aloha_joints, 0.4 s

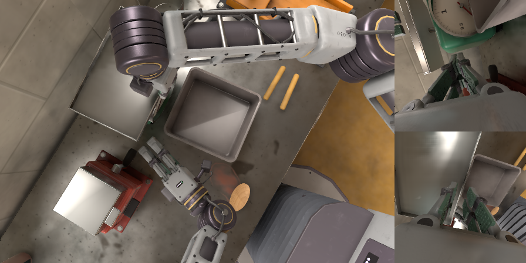R joints 97 26 -75 66 88 -108 -54, 681 -157 1078, 0 1 -100, -100 -9 0, 24. L joints 110 19 -131 115 -1 -71 -139, 642 -24 953, 95 -26 -14, -15 -2 -99, 0. Torso joints 265. Camera 535 -65 1732, 4 -7 -100, -86 -51 0
[1.912, 0.340, -2.288, 2.002, -0.014, -1.234, -2.427, 0.00, 1.689, 0.452, -1.314, 1.159, 1.545, -1.887, -0.945, 0.21, 0.265]

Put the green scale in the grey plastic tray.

[1.912, 0.340, -2.287, 2.003, -0.014, -1.235, -2.427, 0.00, 1.617, 0.580, -1.222, 1.337, 1.589, -1.761, -0.772, 0.00, 0.265]
